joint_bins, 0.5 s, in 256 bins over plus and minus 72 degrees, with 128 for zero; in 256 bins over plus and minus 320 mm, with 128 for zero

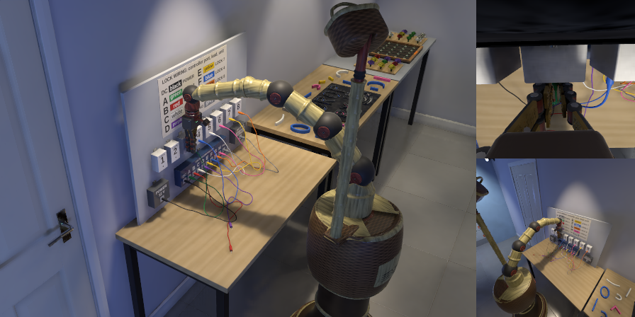R joints -23 41 13 54 0 70 6, 743 298 274, 4 1 -100, 29 -96 0, 10. Torso joints 240. Base. Camera -833 1452 1453, 62 -57 -54, -67 -74 1

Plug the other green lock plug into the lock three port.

128 128 128 129 128 128 128 0 128 128 128 128
